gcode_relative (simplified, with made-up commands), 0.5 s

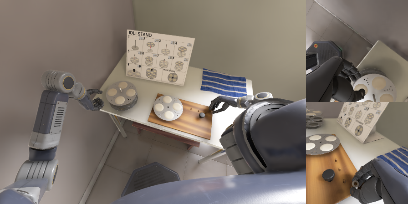R 333 -480 34, -6 49 -87, 99 14 0, 11, tips 16 34 124, 21 61 125, 4 59 126, -12 56 122, -28 56 109. L 531 111 182, 51 -60 -61, 34 -51 79, 27, tips 15 -26 125, 21 -67 126, 4 -67 125, -13 -68 121, -28 -70 109. Base. Camera 98 -24 710, 50 -17 -85, -32 -95 0

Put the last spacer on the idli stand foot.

T1 G91 G1 X9.2 Y17.2 Z41.2 A0.0 B0.1 C-0.8 S0.0
T1 M100 (thumb) -0.3 -1.2 0.6
T1 M100 (middle) 0.7 -1.0 0.3
T1 M100 (ring) 0.0 -1.4 -0.3
T2 G91 G1 X0.0 Y0.0 Z0.0 A0.0 B0.0 C0.0 S26.3
